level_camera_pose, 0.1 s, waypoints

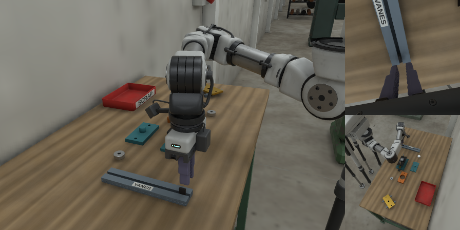R 23 373 477, 0 100 0, 39 0 92, 15. Base. Camera 1316, -1 43 90, 100 2 0
R506593369500600500539500592015 B500500500

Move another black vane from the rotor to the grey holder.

R506581379500600500558500581015
